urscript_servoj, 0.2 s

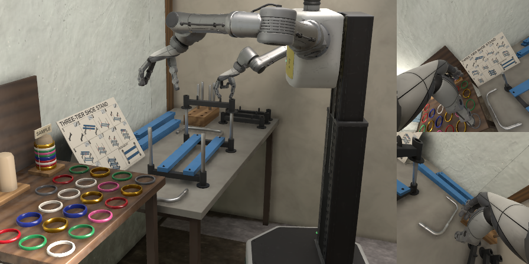R joints -35 75 -4 135 19 -50 67, 383 -483 200, 1 1 -100, 98 -22 1, 40, tips 14 23 134, 26 79 136, 7 79 136, -11 44 71. L joints 72 90 -67 109 -97 50 -151, 595 320 434, 7 -2 -100, -97 25 -7, 104, tips 9 10 133, 25 -112 135, 6 -113 135, -11 -113 131. Torso joints 740. Base. Camera 355 2009 809, 6 -95 -31, -100 -7 0
servoj([-0.6121, 1.3034, -0.0766, 2.3549, 0.3250, -0.8802, 1.1653]) # right
rq_move(157) # right
set_thumb([0.014, 0.023, 0.134]) # right
set_index([0.026, 0.079, 0.136]) # right
set_middle([0.007, 0.079, 0.136]) # right
set_ring([-0.011, 0.044, 0.071]) # right
servoj([1.2633, 1.5684, -1.1653, 1.9049, -1.6939, 0.8739, -2.6442]) # left
rq_move(0) # left
set_thumb([0.009, 0.010, 0.133]) # left
set_index([0.025, -0.112, 0.135]) # left
set_middle([0.006, -0.113, 0.135]) # left
set_ring([-0.011, -0.113, 0.131]) # left
set_torso([0.740])
set_base([0.000, 0.000, 0.0000])

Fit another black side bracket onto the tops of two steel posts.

servoj([-0.6094, 1.2573, -0.0744, 2.3514, 0.2881, -0.9520, 1.2143]) # right
set_thumb([0.014, 0.023, 0.135]) # right
set_index([0.026, 0.079, 0.135]) # right
set_ring([-0.011, 0.044, 0.072]) # right
